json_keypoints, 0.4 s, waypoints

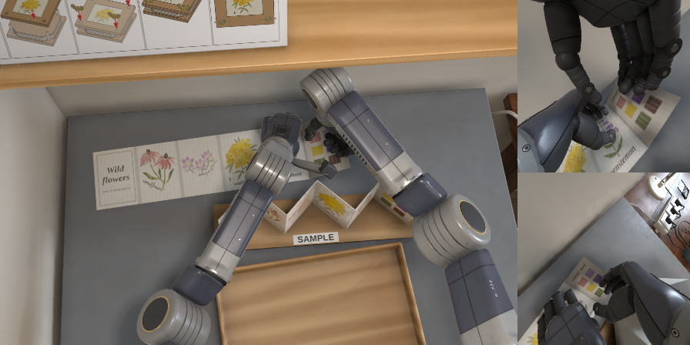R 643 -89 94, 1 42 -91, -5 -90 -42, 28, tips 15 24 124, 21 71 126, 4 62 123, -12 71 122, -28 73 109. L 670 -39 19, 10 -10 -99, -92 36 -13, 30, tips 18 -24 124, 21 -70 126, 4 -70 125, -12 -70 122, -28 -73 109. Base. Camera 180 133 1229, 34 -7 -94, -20 -98 0
{"right": {"points": [641.8, -140.2, 202.2, 644.5, -67.6, 103.7, 642.3, -110.8, 83.4], "thumb": [15.1, 23.7, 124.5], "index": [21.0, 71.2, 126.0], "middle": [4.2, 61.7, 123.3], "ring": [-12.4, 70.7, 121.7], "little": [-27.5, 72.6, 109.3]}, "left": {"points": [658.4, -27.0, 137.6, 646.6, -29.9, 15.6, 693.1, -48.1, 22.0], "thumb": [17.7, -24.4, 124.4], "index": [20.9, -69.6, 125.7], "middle": [4.0, -69.9, 125.3], "ring": [-12.5, -70.4, 121.9], "little": [-27.9, -73.0, 109.4]}, "base": [0.0, 0.0, 0.000]}

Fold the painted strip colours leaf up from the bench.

{"right": {"points": [642.4, -140.6, 202.2, 645.3, -66.2, 104.7, 642.9, -112.3, 82.8], "index": [21.0, 70.6, 125.9], "middle": [4.2, 69.7, 125.3], "little": [-27.5, 72.5, 109.3]}, "left": {"points": [657.6, -26.4, 127.6, 644.2, -27.8, 5.3, 694.4, -47.4, 12.1], "thumb": [11.5, -20.2, 125.3], "index": [20.8, -69.8, 125.7], "middle": [4.0, -70.1, 124.5], "ring": [-12.5, -70.3, 122.0], "little": [-27.8, -72.8, 109.4]}, "base": [0.0, -0.1, 0.000]}
